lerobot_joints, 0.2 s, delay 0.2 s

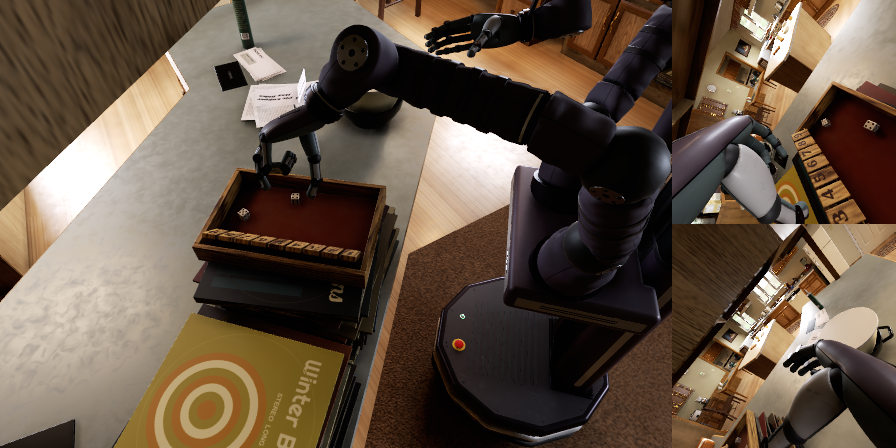R joints -32 -38 1 132 114 -29 -36, 412 -84 421, 66 73 -14, 72 -68 -17, 114, tips 15 -24 137, 21 109 141, 4 109 141, -13 110 136, -28 111 118. L joints 30 10 49 88 -63 63 23, 622 358 377, 3 40 -92, -100 -4 -5, 42, tips 15 -1 140, 15 -82 141, 7 -35 79, -9 -32 70, -22 -32 63. Torso joints 519. Camera 359 827 895, 23 -60 -76, -95 -29 -6
{"right_j1.pos": -32.4, "right_j2.pos": -37.7, "right_j3.pos": 0.9, "right_j4.pos": 132.4, "right_j5.pos": 113.8, "right_j6.pos": -29.1, "right_j7.pos": -36.0, "right_grip.pos": 100, "right_thumb_x.pos": 15.1, "right_thumb_y.pos": -24.4, "right_thumb_z.pos": 137.4, "right_index_x.pos": 21.1, "right_index_y.pos": 109.2, "right_index_z.pos": 140.6, "right_middle_x.pos": 3.9, "right_middle_y.pos": 109.5, "right_middle_z.pos": 140.5, "right_ring_x.pos": -12.6, "right_ring_y.pos": 110.0, "right_ring_z.pos": 135.9, "right_little_x.pos": -28.1, "right_little_y.pos": 111.1, "right_little_z.pos": 118.2, "left_j1.pos": 30.0, "left_j2.pos": 10.4, "left_j3.pos": 48.7, "left_j4.pos": 87.8, "left_j5.pos": -63.4, "left_j6.pos": 63.1, "left_j7.pos": 23.0, "left_grip.pos": 37, "left_thumb_x.pos": 14.8, "left_thumb_y.pos": -1.5, "left_thumb_z.pos": 139.7, "left_index_x.pos": 14.8, "left_index_y.pos": -82.0, "left_index_z.pos": 140.8, "left_middle_x.pos": 6.8, "left_middle_y.pos": -35.1, "left_middle_z.pos": 79.5, "left_ring_x.pos": -9.0, "left_ring_y.pos": -32.0, "left_ring_z.pos": 69.9, "left_little_x.pos": -22.1, "left_little_y.pos": -31.8, "left_little_z.pos": 62.5, "t1.pos": 519.4}

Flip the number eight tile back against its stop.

{"done": true}
